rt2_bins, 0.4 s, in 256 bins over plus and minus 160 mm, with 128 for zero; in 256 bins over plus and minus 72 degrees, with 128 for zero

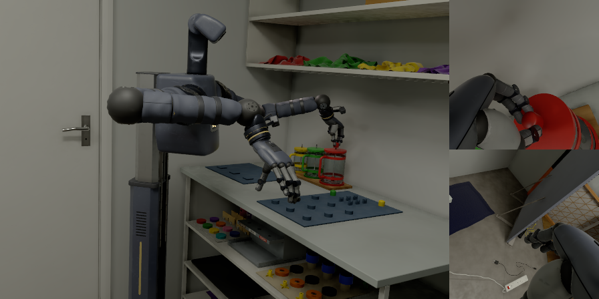R 399 -441 240, 0 0 -100, 87 -50 0, 96, tips 15 -12 123, 21 106 124, 4 106 125, -13 107 122, -28 104 102. L 566 642 211, 1 1 -100, -61 -79 -1, 15, tips 23 -32 124, 23 -65 125, 6 -59 124, -10 -43 56, -22 -41 51. Base. Camera 495 -1617 565, -20 96 -19, 98 21 5

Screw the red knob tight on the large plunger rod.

0 128 128 128 128 128 128 0 128 128 128 128 128 128 128 128 128 128 128 128 128 128 128 129 127 125 127 128 91 255 126 128 128 128 128 128 128 128 128 128 128 128 128 128 128 128 128 128
